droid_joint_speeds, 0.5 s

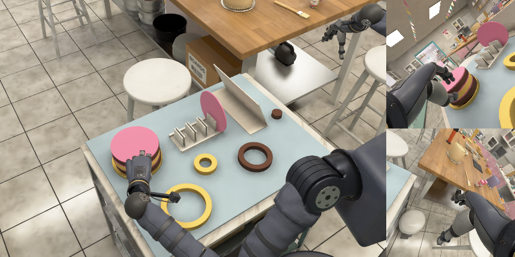R joints 85 43 -70 87 -119 79 -138, 660 -230 262, 0 0 -100, 100 0 0, 96, tips 15 -12 123, 21 106 124, 4 106 125, -13 107 122, -28 104 102. L joints -18 38 50 96 96 -60 -60, 430 566 127, 58 -9 -81, -78 24 -58, 29, tips 15 -25 125, 24 -69 125, 6 -69 126, -10 -41 66, -22 -39 59. Torso joints 684. Base. Camera -323 652 1128, 64 -21 -74, -31 -95 0

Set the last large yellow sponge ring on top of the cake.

[0.00, 0.00, 0.00, 0.00, 0.00, 0.00, 0.00, 0.00, 0.000, 0.000, 0.000, 0.000, 0.000, 0.000, 0.000, 0.000, 0.000, 0.000, 0.000, 0.000, 0.000, 0.000, 0.000, -0.23, 0.18, 0.08, -0.03, 0.12, -0.49, -0.25, 0.70, 0.000, 0.000, 0.000, 0.000, 0.000, 0.000, 0.000, 0.000, 0.000, 0.000, 0.000, 0.000, 0.000, 0.000, 0.000, 0.000, 0.000, 0.000, 0.000]
